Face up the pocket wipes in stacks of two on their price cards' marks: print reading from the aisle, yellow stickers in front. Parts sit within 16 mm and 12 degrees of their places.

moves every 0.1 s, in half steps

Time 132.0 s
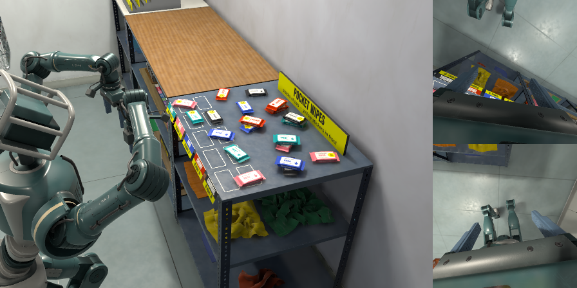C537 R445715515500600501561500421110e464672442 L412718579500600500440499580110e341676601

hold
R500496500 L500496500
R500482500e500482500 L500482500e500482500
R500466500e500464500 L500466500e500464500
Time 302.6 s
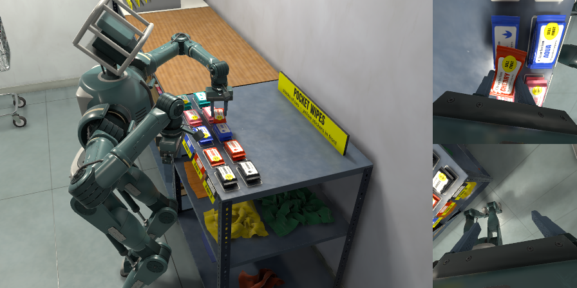C537 R473711502500600500488500401110e425689453 L504755645500600500401500487044e464699708

L491500368500482500500
L493498368500482500500
L493498368500482500500
L491500370498484500500
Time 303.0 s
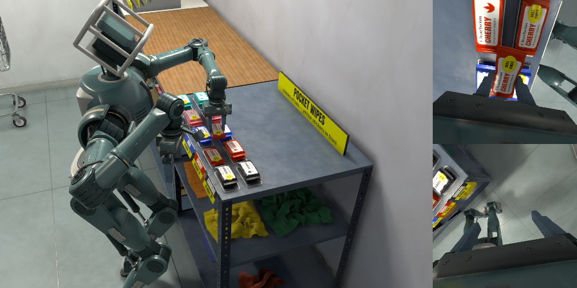C537 R473711502500600500488500401110e425689453 L502755616500600501403500474044e483698688

L491502382498486500500e557496401
L494502402500488498500e541494414
L497504440500492498500e523496445
L499506474498496500500
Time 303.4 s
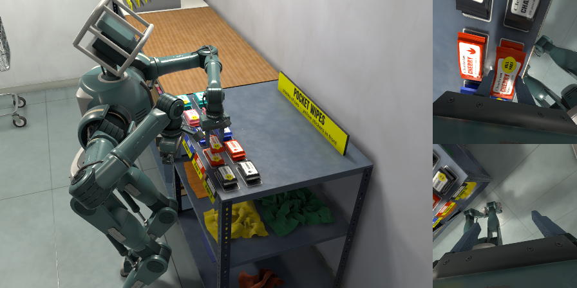C537 R473711502500600500488500401110e425689453 L501756596500600500406500466044e493697670

hold
hold
hold
hold
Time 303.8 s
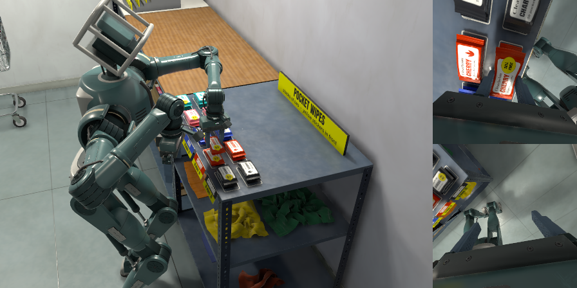C537 R473711502500600500488500401110e425689453 L501756595500600499406500465044e493697669

L498526500
L496550498502502498500
L496546498
L498528500
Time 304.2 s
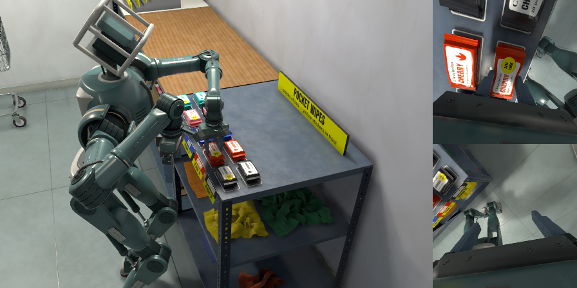C537 R473711502500600500488500401110e425689453 L500764595501600500406501466044e493701669

hold
L500504500
hold
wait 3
L500498500500500500530
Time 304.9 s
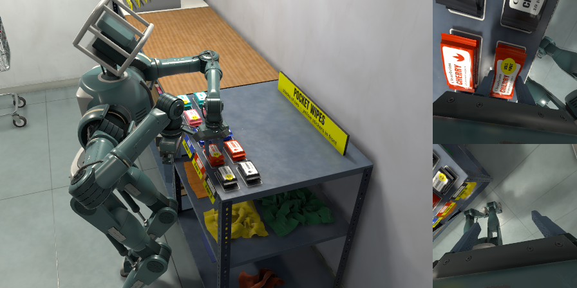C537 R473711502500600500488500401110e425689453 L500765595501600500406501466044e493702669

hold
L500498500
L500494500
L500482500500500502500
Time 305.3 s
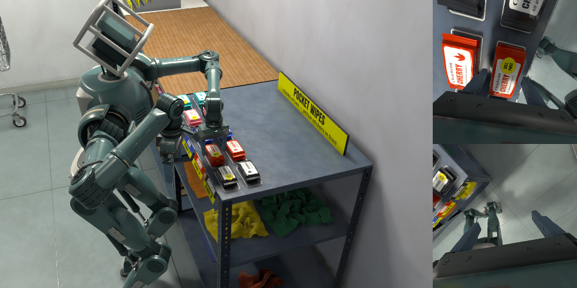C537 R473711502500600500488500401110e425689453 L500764595500600500406500466074e493702669

L496468498
L483450487
L464436474
L442428459
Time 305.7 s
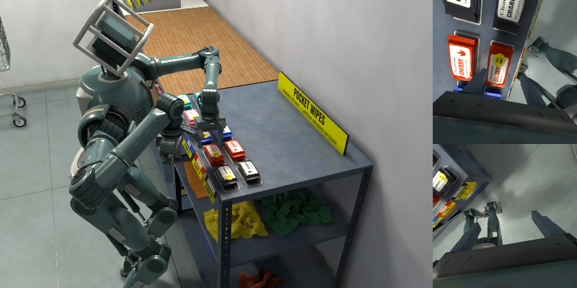C537 R473711502500600500488500401110e425689453 L495752591500600500406500466074e494697666

L427428448
L427432448
L438444457
L462466474
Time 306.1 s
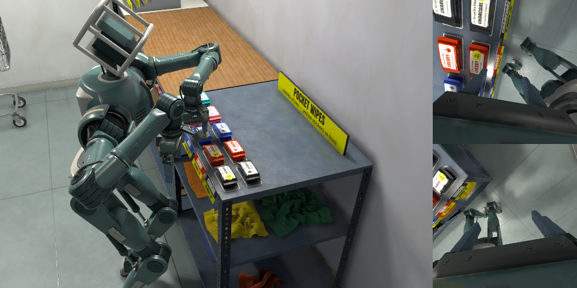C537 R473711502500600500488500401110e425689453 L482740581500600500406500466074e495688655

L485488491500498502500
L496500498
hold
hold
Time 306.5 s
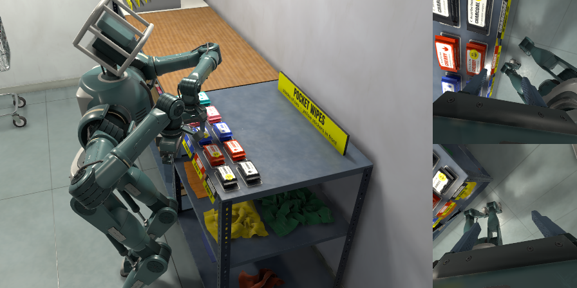C537 R473711502500600500488500401110e425689453 L480739580499600500406500465074e495687653

hold
hold
hold
hold
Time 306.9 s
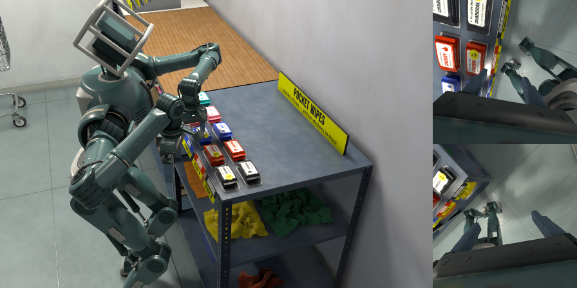C537 R473711502500600500488500401110e425689453 L480739580499600500406500465074e495687653

hold
hold
hold
hold
